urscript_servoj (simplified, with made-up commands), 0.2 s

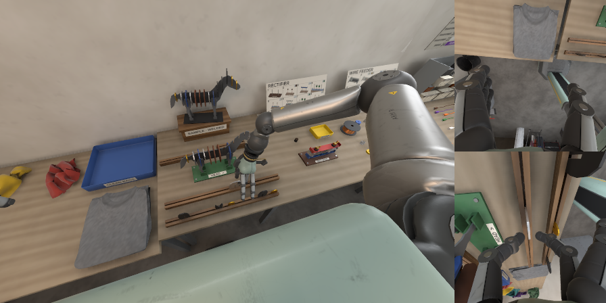R joints 92 46 -122 113 -48 3 -27, 419 -160 106, -11 29 -95, -99 -2 11, 17, tips 0 -18 145, 23 102 129, 0 16 147, -23 102 129. L joints 14 135 -4 125 -72 42 -146, 340 446 460, 0 0 -100, 0 -100 0, 126, tips 0 76 145, 23 -74 147, 0 -74 147, -23 -74 147. Torso joints 886. Base. Head -16 53. Camera 125 -20 754, 57 -17 -80, -28 -96 0
right: servoj([1.6060, 0.7998, -2.1328, 1.9646, -0.8430, 0.0602, -0.4770])
right: rq_move(220)
right: set_thumb([0.000, -0.018, 0.145])
right: set_index([0.023, 0.102, 0.129])
right: set_middle([0.000, 0.016, 0.147])
right: set_ring([-0.023, 0.102, 0.129])
left: servoj([0.2496, 2.3560, -0.0762, 2.1774, -1.2516, 0.7394, -2.5444])
left: rq_move(0)
left: set_thumb([0.000, 0.076, 0.145])
left: set_index([0.023, -0.074, 0.147])
left: set_middle([0.000, -0.074, 0.147])
left: set_ring([-0.023, -0.074, 0.147])
set_torso([0.886])
set_base([0.000, 0.000, 0.0000])
set_head([-0.2814, 0.9307])

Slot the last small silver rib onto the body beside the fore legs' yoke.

right: servoj([1.5955, 0.7956, -2.1346, 1.9546, -0.8374, 0.0575, -0.4833])
right: rq_move(228)
right: set_thumb([0.000, -0.015, 0.145])
right: set_middle([0.000, 0.013, 0.147])
left: servoj([0.2481, 2.3561, -0.0754, 2.1765, -1.2513, 0.7395, -2.5444])
set_base([0.000, 0.000, -0.0002])
set_head([-0.2788, 0.9303])
